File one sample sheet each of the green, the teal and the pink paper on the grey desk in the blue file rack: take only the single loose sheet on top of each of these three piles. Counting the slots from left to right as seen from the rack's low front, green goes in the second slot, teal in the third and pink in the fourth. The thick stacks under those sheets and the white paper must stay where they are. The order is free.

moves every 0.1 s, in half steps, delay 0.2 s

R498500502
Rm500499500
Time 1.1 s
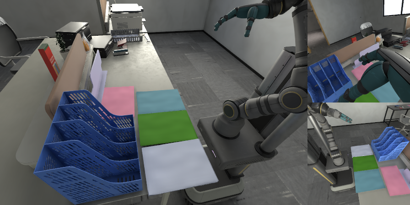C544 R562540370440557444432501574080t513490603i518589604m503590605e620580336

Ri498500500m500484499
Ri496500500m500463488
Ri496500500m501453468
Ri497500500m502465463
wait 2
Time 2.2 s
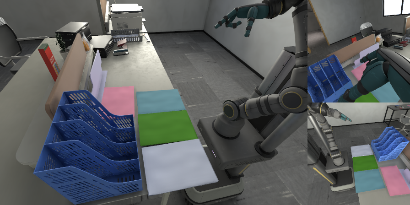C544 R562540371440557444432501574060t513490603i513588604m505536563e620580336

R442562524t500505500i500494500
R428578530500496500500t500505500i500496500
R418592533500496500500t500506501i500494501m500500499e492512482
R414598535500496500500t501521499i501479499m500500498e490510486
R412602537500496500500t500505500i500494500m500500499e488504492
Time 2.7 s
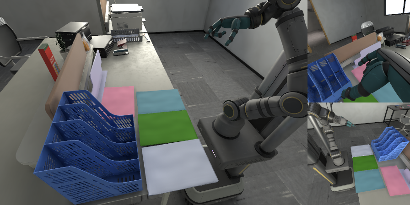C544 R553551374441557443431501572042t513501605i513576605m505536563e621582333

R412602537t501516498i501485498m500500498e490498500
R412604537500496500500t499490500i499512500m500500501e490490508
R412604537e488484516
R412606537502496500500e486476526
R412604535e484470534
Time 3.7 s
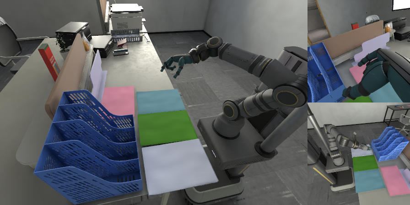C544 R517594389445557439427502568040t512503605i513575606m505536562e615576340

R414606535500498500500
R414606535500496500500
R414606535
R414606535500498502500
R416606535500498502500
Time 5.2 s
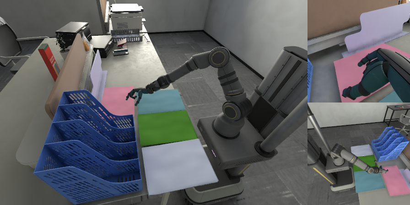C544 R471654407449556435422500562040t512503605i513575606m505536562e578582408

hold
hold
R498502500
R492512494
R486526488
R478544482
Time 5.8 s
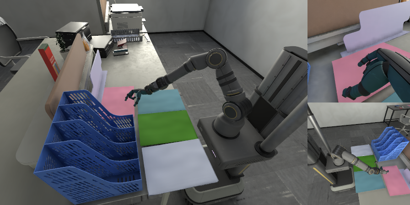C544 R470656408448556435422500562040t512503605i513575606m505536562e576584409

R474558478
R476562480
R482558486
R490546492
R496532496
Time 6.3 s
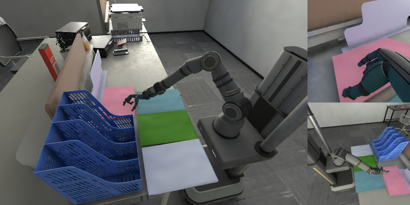C544 R466664405449556435422500562040t512503605i513575606m505536562e570590411

hold
hold
Rt500507500i500493500m500500499
Rt500517499i501483499m500500497
Rt500526497i501475497
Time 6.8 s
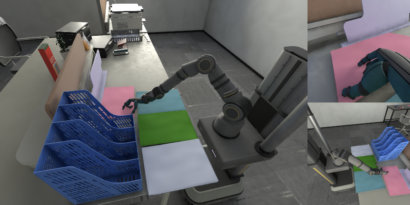C544 R465670404448556435422500562040t514503605i513575606m505536562e567593411

Rt500519497i501481497m500500497
Rt499512498i500489498m500500497
Rt498502500i499499500
Rt498494502i499506502m500500497
Rt498494502i499505502m500500499
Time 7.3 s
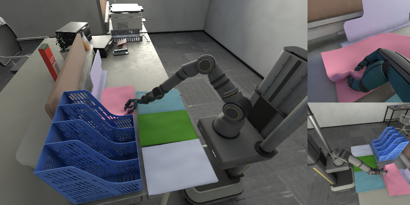C544 R465671404448556435422500562008t515525603i514554604m505537558e567593411

Rt498496501i499503501m500500502
Rt498499500m500500503
Ri499500500m500500504
Rt498500500
R498504500t499505499i500496499
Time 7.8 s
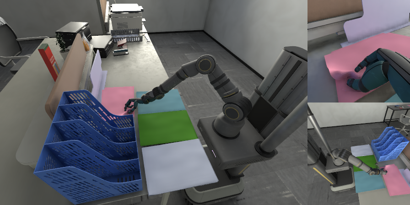C544 R465670404448556435422500562011t514522604i513555605m505536558e567593411

R496502502t499509498i501492498m500500498
Rt499510498i501491498
R496502502m500500497
R496502504t499506499i500494499m500500497
hold
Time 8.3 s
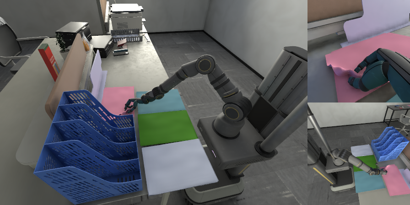C544 R464671404448556435422500562003t515528603i514551604m505536559e566593411

R496502504t499505499i500495499m500500497
R496502504t499506499i501495499
R494502504t499506498
Rt499506498i501495498m500501499
R494502504t499506498i501495498m500501499
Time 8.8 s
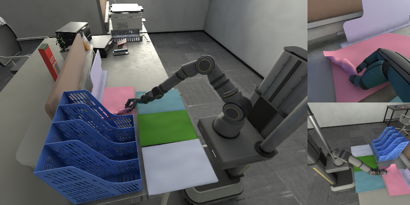C544 R464671404448556435422500562000t515531603i514546604m505536554e566594411

hold
R494502504m500501499
hold
hold
R496502502
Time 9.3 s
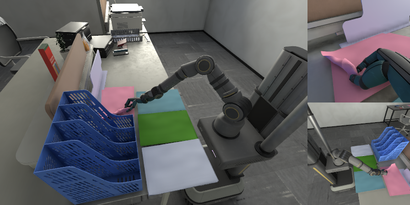C544 R463671405448556435422500562000t515532603i515546603m505538553e566594412

hold
hold
hold
R504486496498504500500e510490500
R510470492494508500500
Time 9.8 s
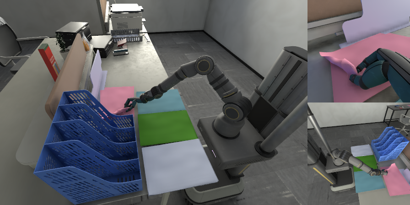C544 R462671405448556435422500562000t515532603i515546603m505538553e566595412

R520444486490514500500
R528422480488518502500
R536400474484524502500
R540384470480528504500
R544376468478530504500
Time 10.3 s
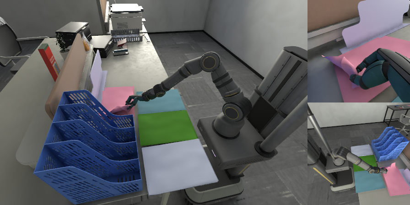C544 R465661403443553437427503568000t515532603i515546603m505538553e570588409

R546372466478530502500
R546372464478530502500
R546370464478530502500
R544376466478530504500
R540382466480528502500
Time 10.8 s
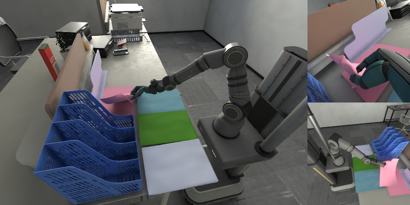C544 R474635397429542443443513581000t515532603i515546603m505538553e585571391

R532404472484522502500
R524426476488518500500
R518444484492512502500
R514452486492510502500e534500474
R514452488492510502500e530502474
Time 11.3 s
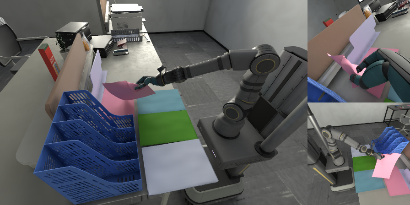C544 R482615391420535452457523588000t515532603i515546603m505538553e601566372

R514452488492510502500
R520432480488514502500
R530410470484518502500e529530376
R538394458482522500500
R540388450480522498500
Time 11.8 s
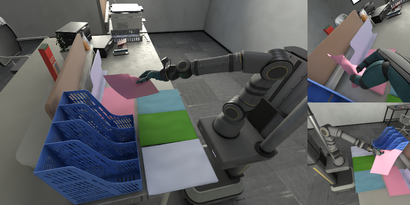C544 R485605388416531455462527589000t515532603i515546603m505538553e608567364

R540386444480520500500
R540386438480518500500
R538392432484512500500
R536400428486506500500
R528418428488500500500
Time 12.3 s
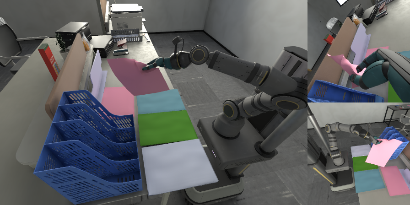C544 R494579377410525465476539589000t515532603i515546603m505538553e611577338

R522434432490494502500
R514454440494490500500e506508492
R510470452496488500500
R504482468
R500492484500494500500
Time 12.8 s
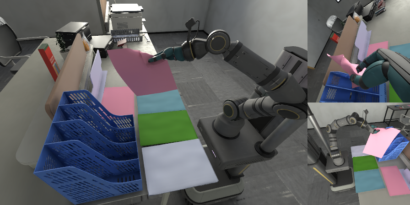C544 R500564363410522462475546585000t515532603i515546603m505538553e613582332

hold
R498500500
hold
hold
hold
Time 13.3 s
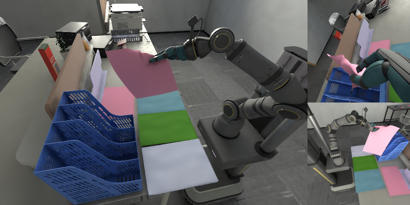C544 R500563360412522459472546585000t515532603i515546603m505538553e613582332

hold
R498500504
R496500504
hold
hold
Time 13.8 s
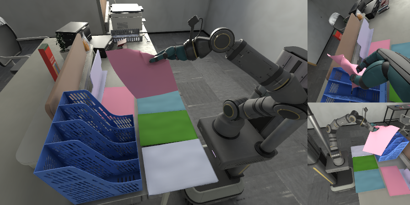C544 R500563360412522459472546585000t515532603i515546603m505538553e613582332

hold
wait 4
R494502494500498502500
R490504484500494504500
R484508470500488506500
R480510460498482506500
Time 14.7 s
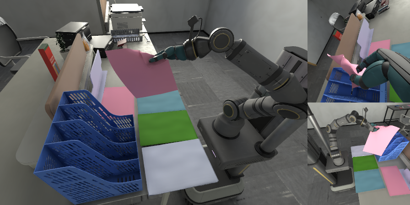C544 R500563360412522459472546585000t515532603i515546603m505538553e613582332

R474512450498478508500
R466514444496476510500
R446518450490476514500
R422524461480476516500
R404524491470482516500
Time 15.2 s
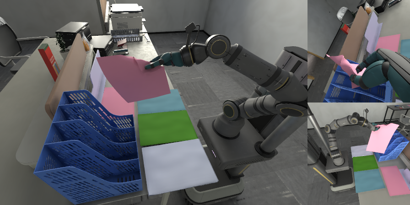C544 R496565351416517448460545580000t515532603i515546603m505538553e615580334

R398524519464490514500
R396524539460496512500e427454596
R398526545458498510500
R412530543462500508500
R428528538468500508500e439484590
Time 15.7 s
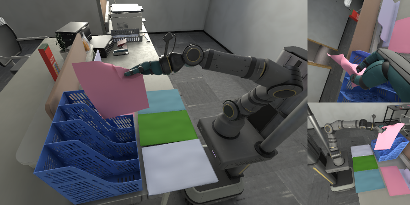C544 R478569348422498437447554565000t515532603i515546603m505538553e606571348

R444528530474500508500e448496548
R450544526478500506500e450508508
R456574522480500504500e448514478
R466602518484500502500e452520462
R480618514e458524452
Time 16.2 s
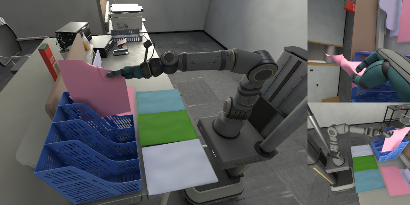C544 R463575355423480439443564551000t515532603i515546603m505538553e593568363

R492618514494502502500e462526450
R496610516496502502500
R498594520494502500500
R498578522492500498500
R498558520492500498500
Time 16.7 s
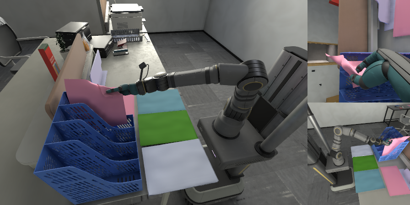C544 R459597357423475441443567546000t515532603i515546603m505538553e584573353

R498542514
R498524508
R498512504
hold
hold
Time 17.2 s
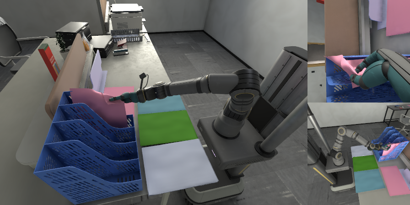C544 R458609361423473442443570544000t515532603i515546603m505538553e578577349

hold
hold
hold
R500498500
hold
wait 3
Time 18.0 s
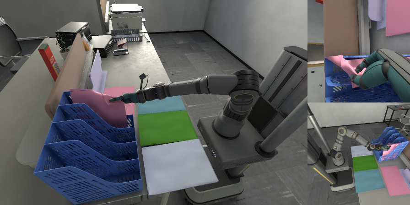C544 R458610361423473442443570544000t515532603i515546603m505538553e578577348

hold
Rt499504499i500496499m500499501
Rt499498500i499502500m500498503
Rt498492501i498509501m500500505
Rt498490502i498511502m500499505
Rm500500504
Ri500504501
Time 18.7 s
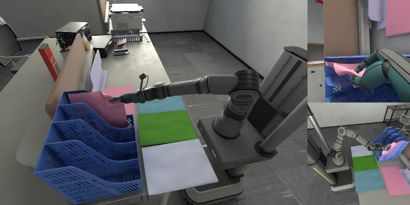C544 R458610361423473442443570544003t513528603i513551604m505537556e578577348

Rt500498500m500500502
Rm500500502
hold
Rm500500502
hold
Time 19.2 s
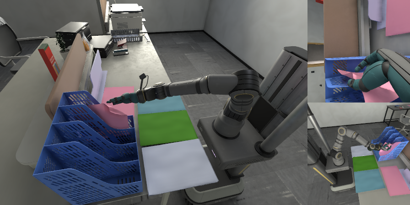C544 R458610361423473442443570544012t513522605i513557606m505536560e578577348

hold
hold
R518492504502504496500t500497500i500503500
R538482506506508494500t500492500i500508500
R558476510510512490500t500486500i500513500e578454547
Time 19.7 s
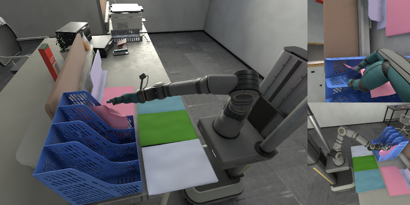C544 R458610361423473442443570544012t513522604i513557606m506536562e578577348

R566472514514514486500t500484500i500515500e592450565
R568480520514516482500
R566492524516518480500t500494500
R562504528518520478500
R556510530518520478500
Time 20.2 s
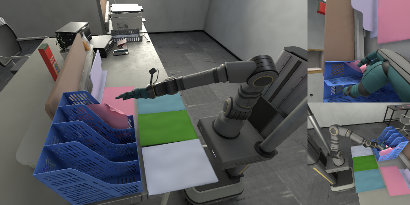C544 R470605364416484448453570554038t512505605i513574606m505536562e592569357

R548510532518522480500
R540512534518522482500
R536520538520522480500
R536532544522524476500
R536542550524528472500
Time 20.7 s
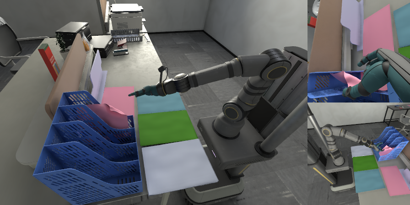C544 R480608370408503460472567569039t512504605i513575606m505536562e605567364

R534546554526530470500
R534548554526530470500
R532552554528530470500
R530554552528530472500
R528556552528530472500
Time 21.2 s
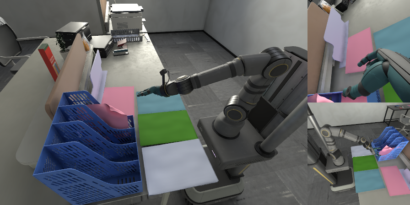C544 R488618381406527481499556583039t512504605i513575606m505536562e607566367

R526558552526530472500
R524562550526530470500
R520568550526532470500
R516574548528530470500
R512580548528530472500
